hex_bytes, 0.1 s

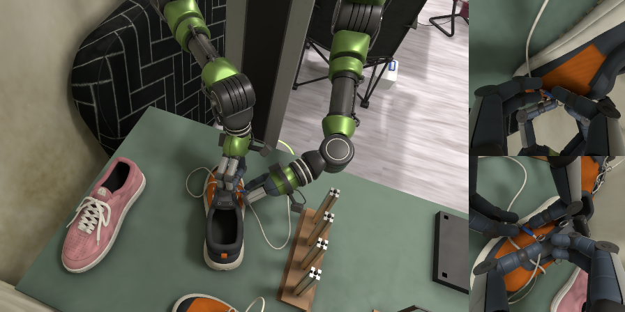R 23 699 369, -11 70 -70, -40 -68 -61, 12, tips 0 -15 129, 12 14 130, -12 14 130. L 58 722 371, -69 72 6, -54 -45 -71, 12, tips 0 15 129, 12 -15 131, -12 -14 130. Base. Camera 790, 4 83 56, 100 -4 0

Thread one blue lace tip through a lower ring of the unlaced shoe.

800800800800800800E6E800800800800800800800800800800800800800800800EB58007DE80E80082880180081B801800800800
